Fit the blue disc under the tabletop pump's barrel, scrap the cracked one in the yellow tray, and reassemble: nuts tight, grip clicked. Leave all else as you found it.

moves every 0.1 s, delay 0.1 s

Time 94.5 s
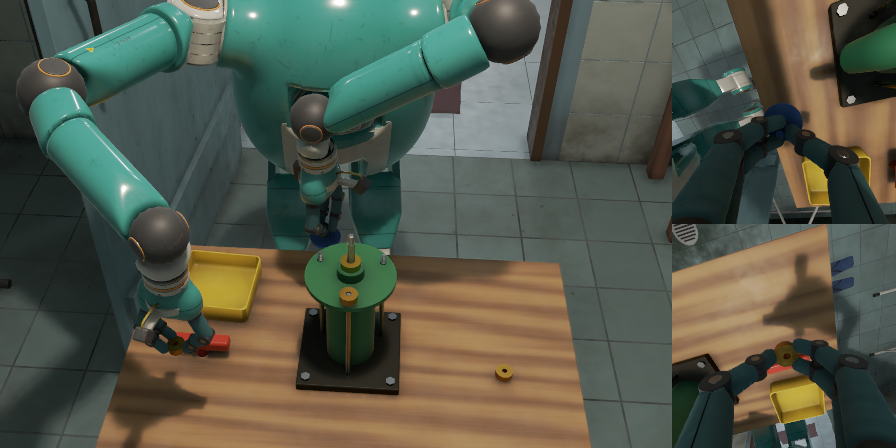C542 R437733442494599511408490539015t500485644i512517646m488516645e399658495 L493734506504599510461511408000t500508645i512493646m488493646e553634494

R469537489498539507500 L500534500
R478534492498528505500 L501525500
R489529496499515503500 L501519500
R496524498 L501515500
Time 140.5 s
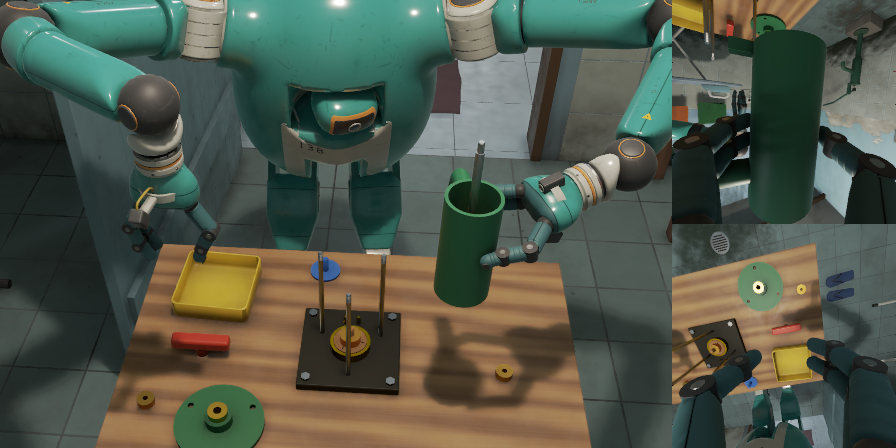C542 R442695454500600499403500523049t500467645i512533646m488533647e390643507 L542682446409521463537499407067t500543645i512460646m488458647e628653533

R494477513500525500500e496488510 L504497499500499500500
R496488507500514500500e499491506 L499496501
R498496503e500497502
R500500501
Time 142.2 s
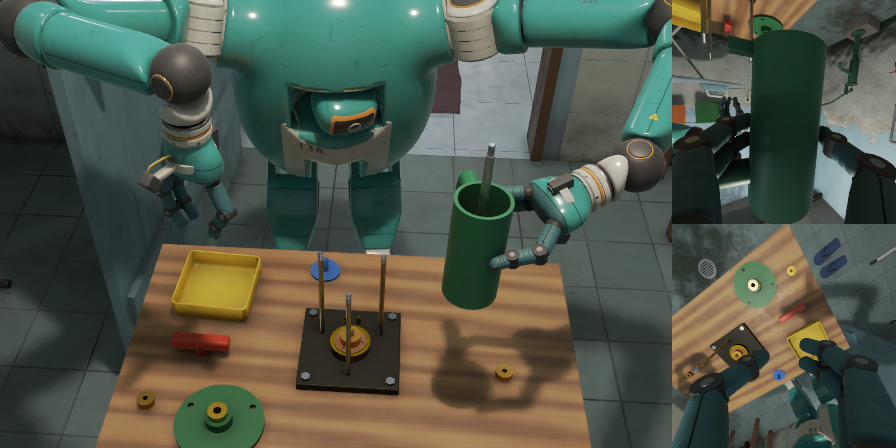C542 R454689460497600501418497557029t500477645i512524646m488522647e394638506 L545682445410521462539500408067t500543645i512460646m488458647e628653533

R563514502502500502500t500504500i500496500m500496500e551497474
R565514502502500502500i500499500m500498499e556500476
R565515502501500502500t500512496i500492498m500490497e559504479
R565515501501500502500t500502500i500499500m500498500e562505484
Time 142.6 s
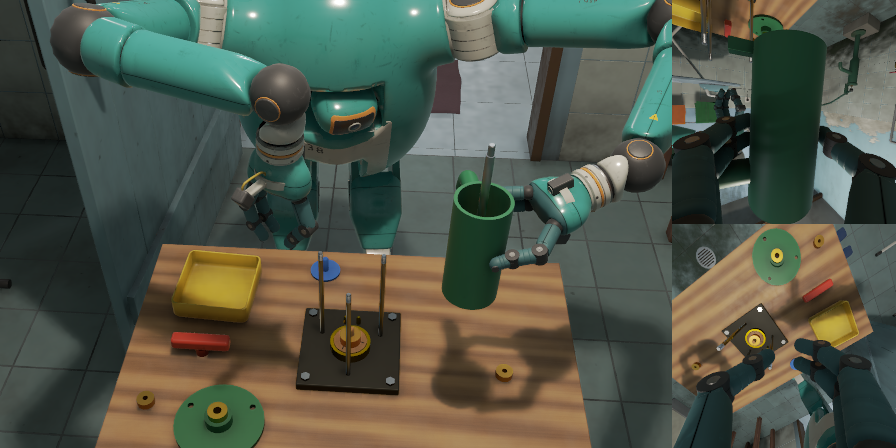C542 R481695460494600505418492557019t500482645i512519646m488517646e416637494 L545682445410521462539500408067t500543645i512460646m488458647e628653533

R561519502501500502500t500510497i500492498m500492498e559510488
R542536502t500495502i500501501m500504501e540518490
R521553501500500500500m500504501
R506562500
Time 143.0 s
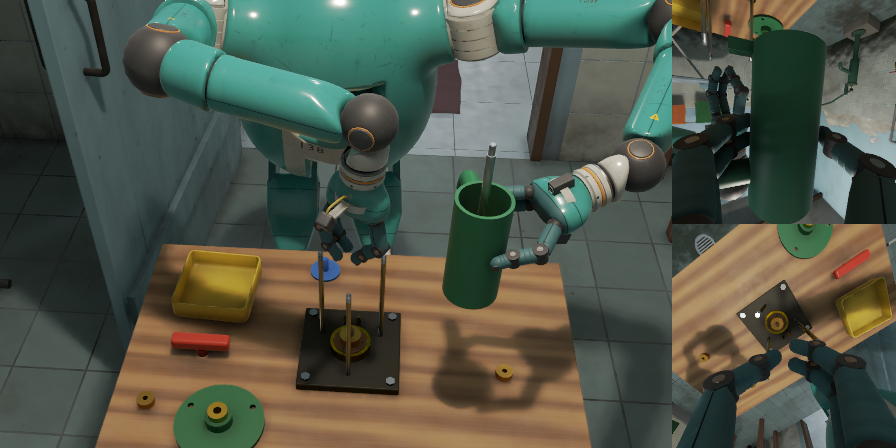C542 R503707460491599506419489557010t500487644i512515645m488513645e439642489 L545682445410521462539500408067t500543645i512460646m488458647e628653533

R501562500
R499555501
R499544501
R500532501
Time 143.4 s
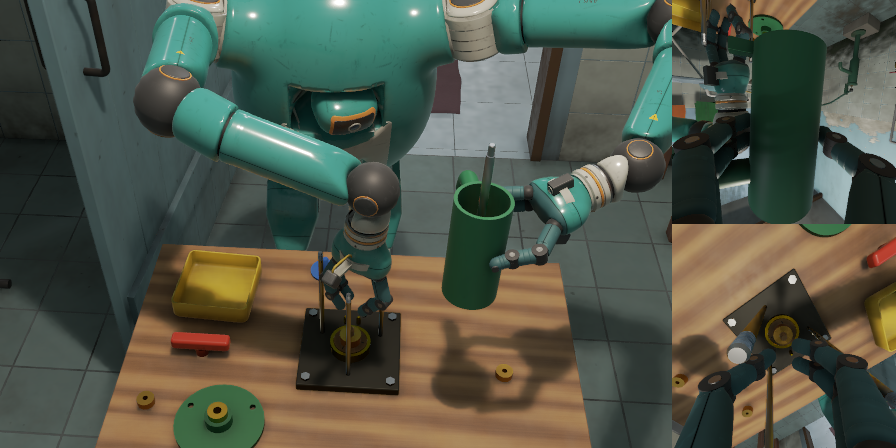C542 R503730460491599506419489557017t500482645i512517646m488516646e442655485 L545682445410521462539500408067t500543645i512460646m488458647e628653533

R500523500
R499512500
hold
hold
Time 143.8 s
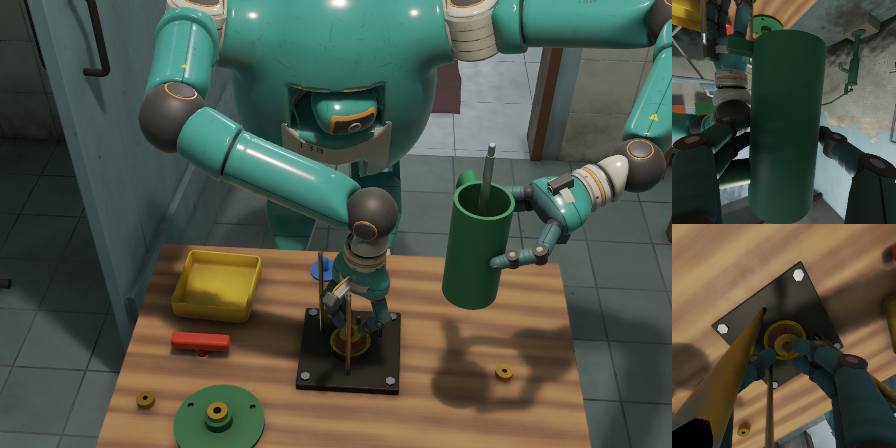C542 R503741460491599506419489557017t500482645i512517646m488516646e442661484 L545682445410521462539500408067t500543645i512460646m488458647e628653533

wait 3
R498504501
R496509502
R496510502
R498507501
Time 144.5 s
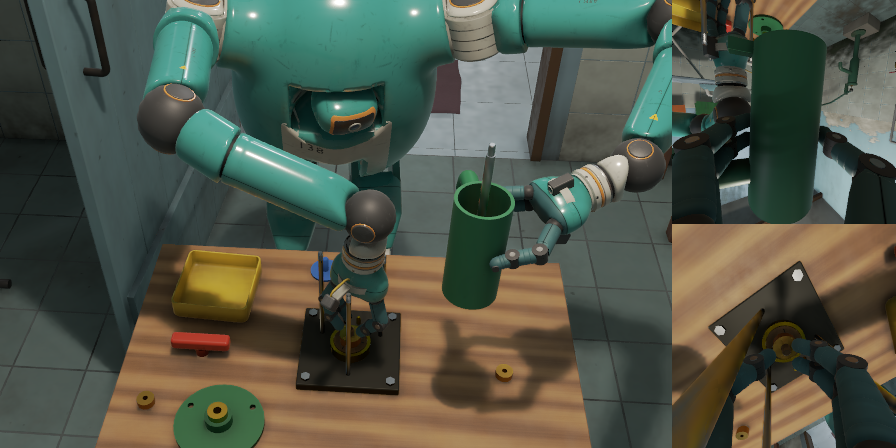C542 R503743460491599506419489557017t500482645i512517646m488516646e442662484 L545682445410521462539500408067t500543645i512459646m488458647e628653533

R499504501
hold
hold
hold
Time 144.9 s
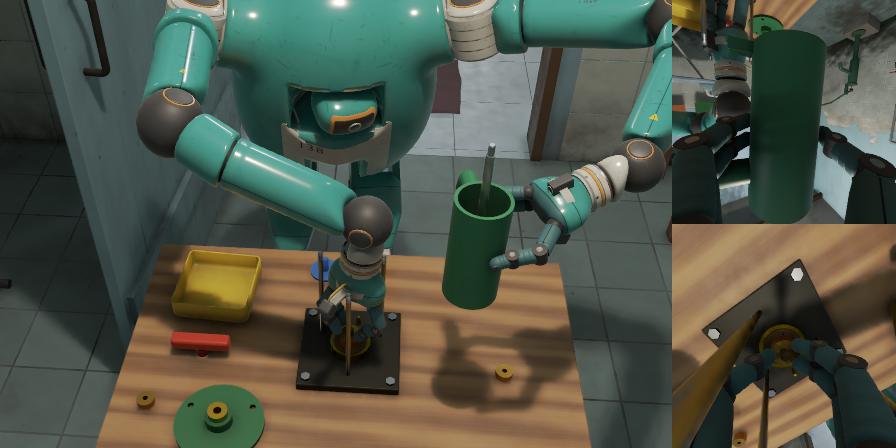C542 R502745461491599506419489557017t500482645i512517646m488516646e441663484 L545682445410521462539500408067t500543645i512460646m488458647e628653533

Rt500504500i500496500m500496500
hold
Rt500505500i500496500m500496500
Rt500505500i500496500m500496500
Rt500504500i500496500m500496500
Rt500505500i500496500m500496500
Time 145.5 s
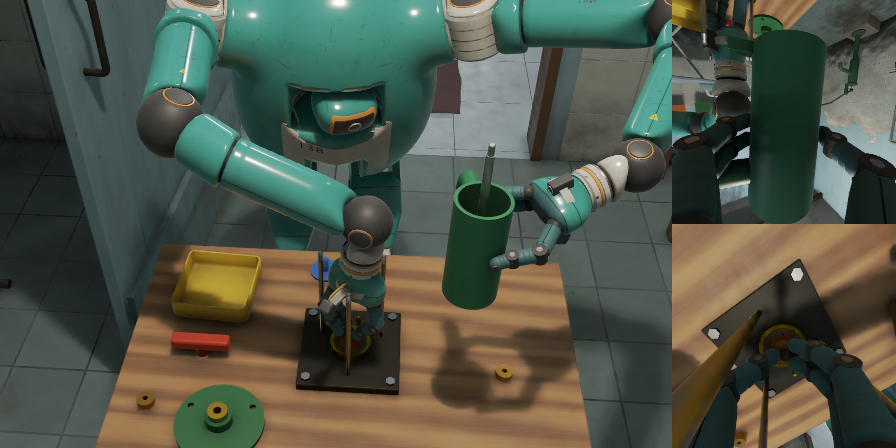C542 R502745461491599506419489557007t500488645i512512646m488512646e441663484 L545682445410521462539500408067t500543645i512460646m488458647e628653533

Rt500499500i500496500m500500501
Ri500496501m500501500
Ri500496500
Rt500504499i500500499m500496499
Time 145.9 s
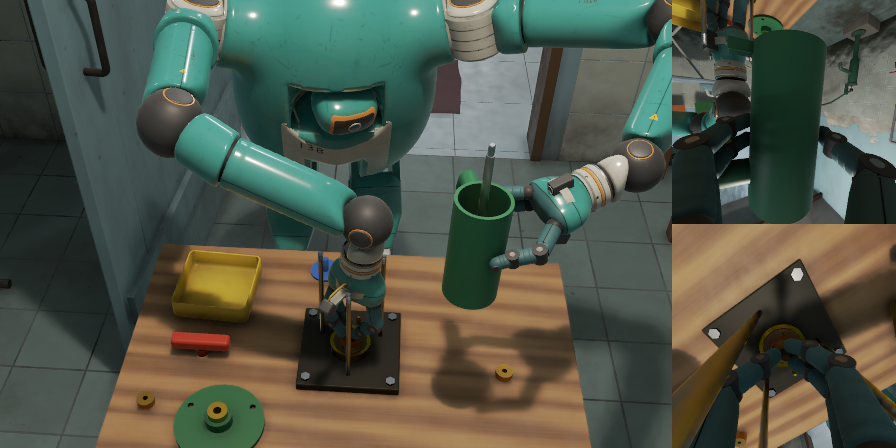C542 R502745461491599506419490557004t500488646i512508647m488511647e441663484 L545682445410521462539500408067t500543645i512460646m488458647e628653533

Rt500506499i500500499m500495499
hold
hold
Rt500503498m500496498
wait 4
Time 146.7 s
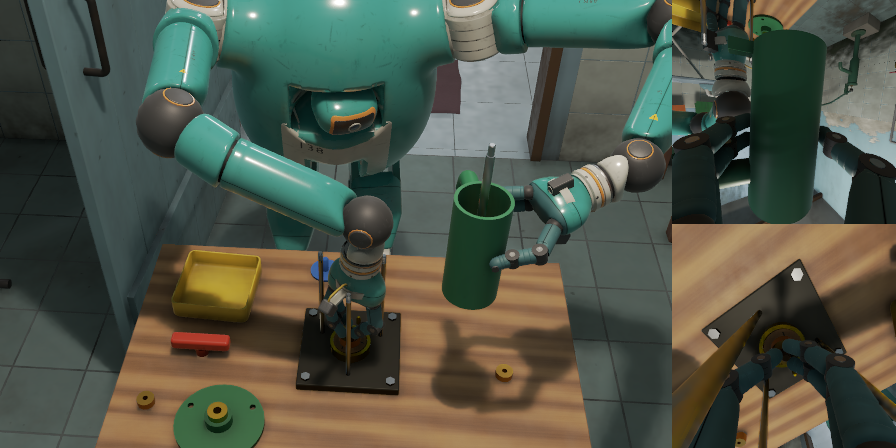C542 R502745461491599506419489557002t500490645i512506646m488511647e441663484 L545682445410521462539500408067t500543645i512460646m488458647e628653533

R500485501
R500469501t500504499i500499500
R500454501
R499447501m500499500e497470505
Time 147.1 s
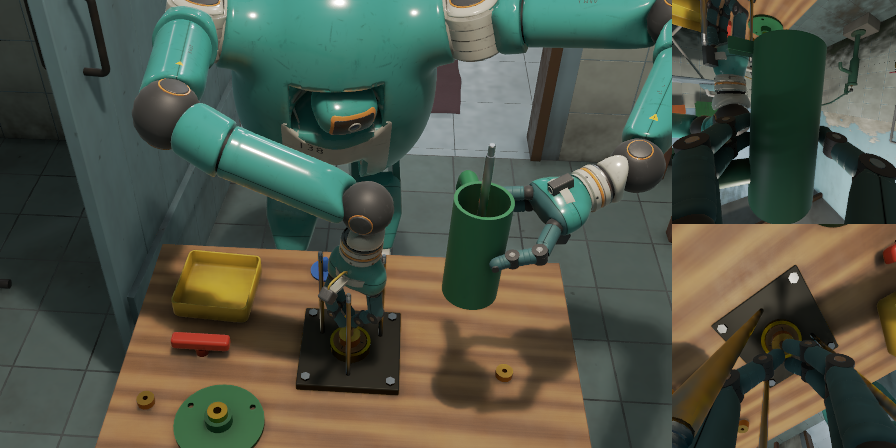C542 R502736461491599506419490557000t500493644i512506646m488507645e441660484 L545682445410521462539500408067t500543645i512459646m488458647e628653533

R500441500t500502499i500499499m500498500e499468507
R500461501t500503499i500498499m500498500e501479505
Ri500498499m500497499
R499499501t500503499i500498499
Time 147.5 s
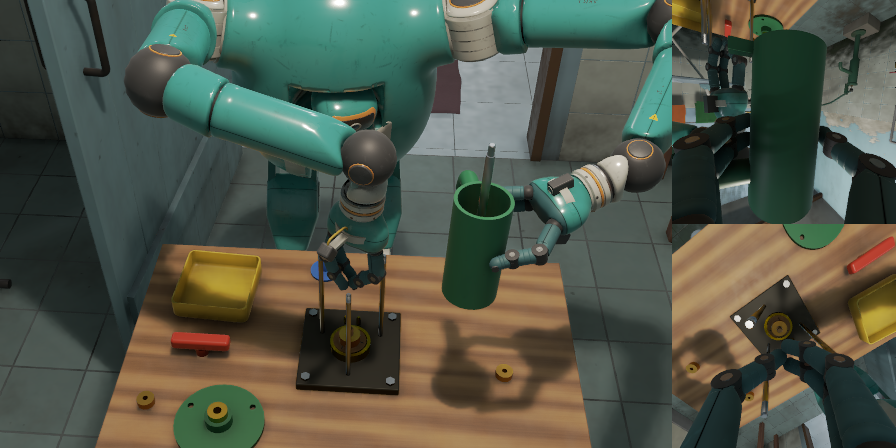C542 R502718461492599506419490557000t500494644i512505645m488506646e439648486 L545682445410521462539500408067t500543645i512459646m488458647e628653533

Rt500502499
R500500501t500499500i500500501m500500501
R501509501t500497501i500502501m500502501
R501522501t500493501i500506501m500506501
R502533501t500489502i500510501m500510501
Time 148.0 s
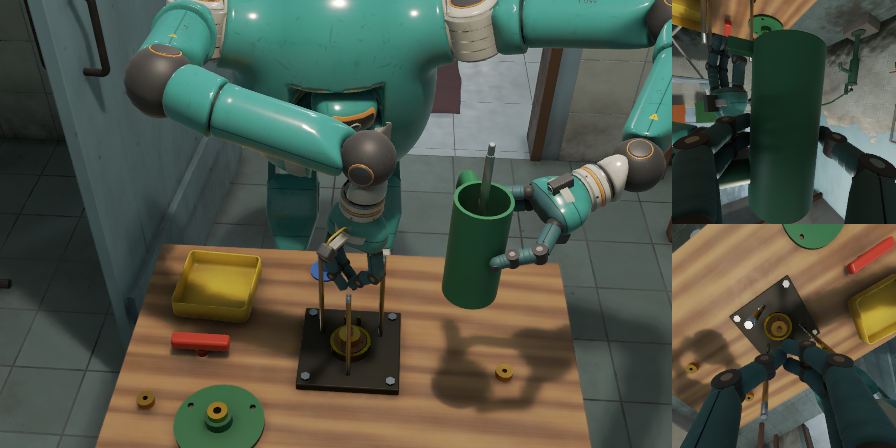C542 R502719461491599506419490557000t500494644i512506646m488506646e440649486 L545682445410521462539500408067t500543645i512459646m488458647e628653533

R502539501t500490501i500510500m500510500
R501540501
R499538502m500503500
R498531502
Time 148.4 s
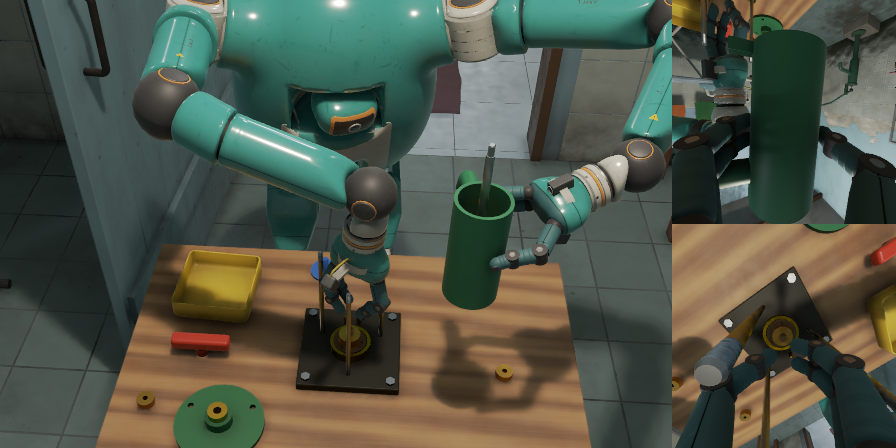C542 R503735461491599506419489557016t500483646i512516646m488516646e441657484 L545682445410521462539500408067t500543645i512459646m488458647e628653533

R499523502
R500512501
R500504500
hold
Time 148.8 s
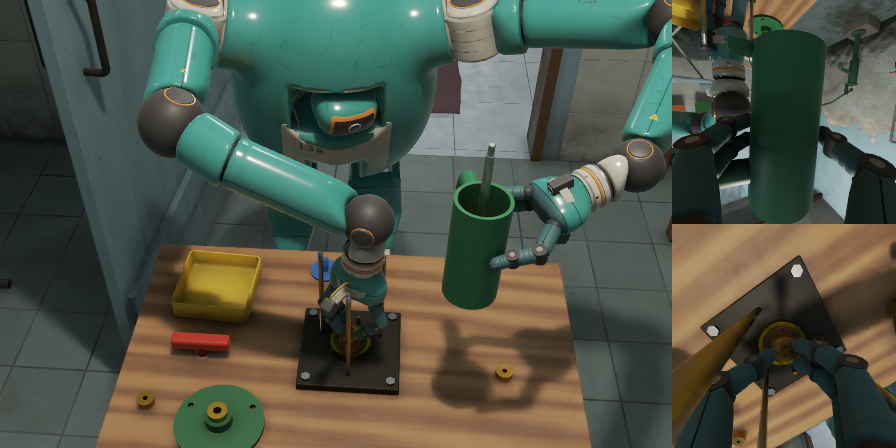C542 R503745461491599506419489557018t500482645i512517646m488517646e442663484 L545682445410521462539500408067t500543645i512460646m488458647e628653533

hold
Rt500502500i500499500m500499500
Rt500505500i500496500m500495500
R499500501
Rt500505500i500496500m500495500
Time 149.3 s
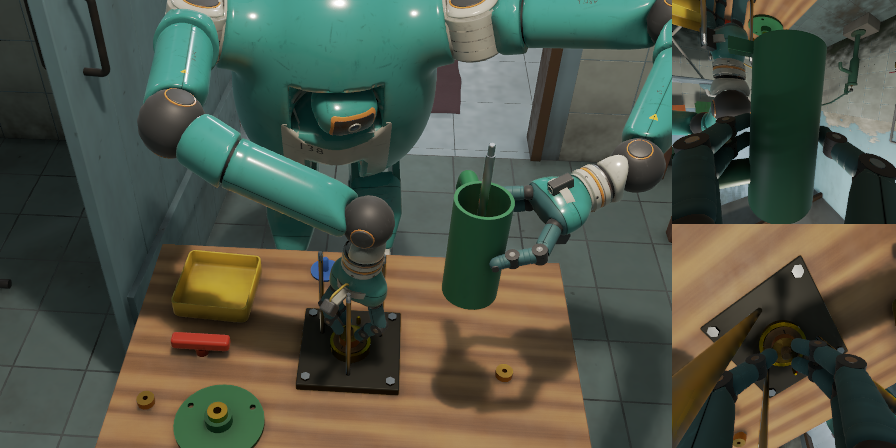C542 R503745461491599506419489557012t500485645i512515646m488514647e442663484 L545682445410521462539500408067t500543645i512460646m488458647e628653533

Rt500505500i500496500m500495500
R500499501t500501500i500496500m500495500
Rt500499500i500496500m500495500
Ri500496500m500495500
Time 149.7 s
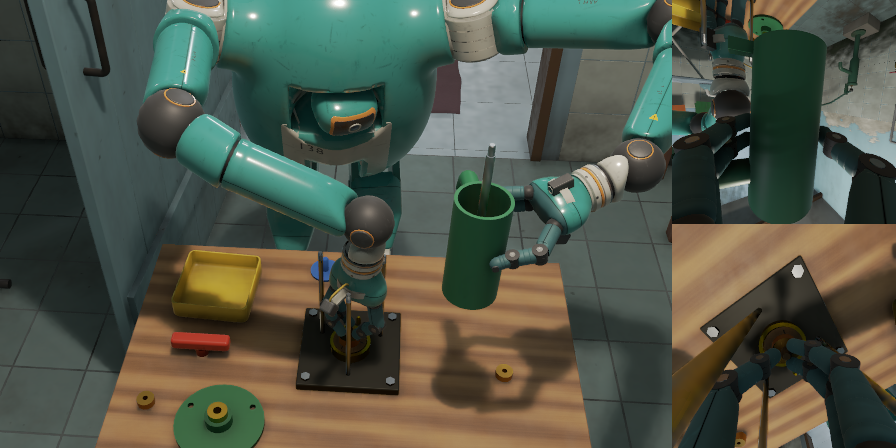C542 R502745461491599506419490557005t500488646i512511646m488509647e442663484 L545682445410521462539500408067t500543645i512460646m488458647e628653533

Ri500496501m500495500
Ri500495500
Rt500504499i500499499m500498499
Rt500507498i500497498m500496498
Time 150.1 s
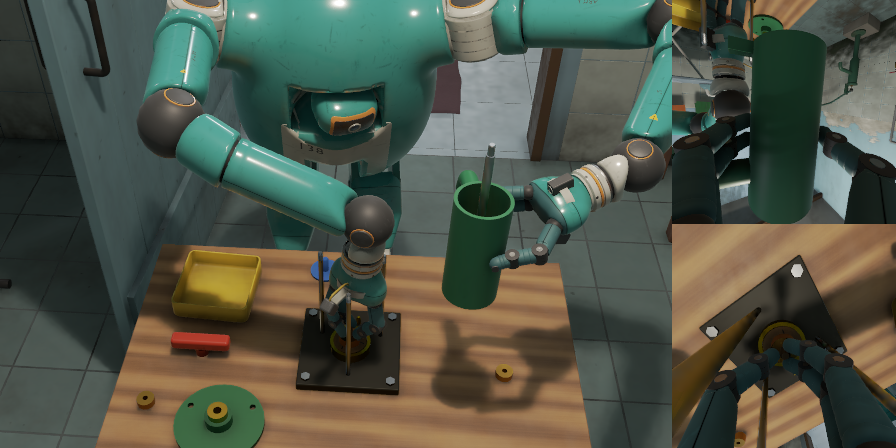C542 R502745461491599506419489557002t500486646i512507647m488505647e442663484 L545682445410521462539500408067t500543645i512460646m488458647e628653533

Rt500508497i500497498m500495498
Rm500495497
hold
hold
